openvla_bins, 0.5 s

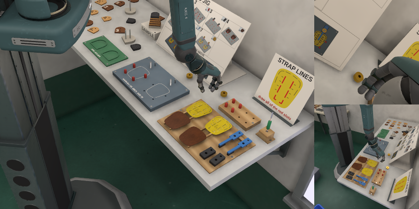R 195 -62 1456, -1 74 68, 94 -21 25, 21, tips 15 29 124, 24 65 125, 6 65 125. Base. Camera 1823, 2 -74 -67

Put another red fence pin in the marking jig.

211 151 106 128 143 144 57 128 128 128 128 128 128 128 128 128 128 128 128
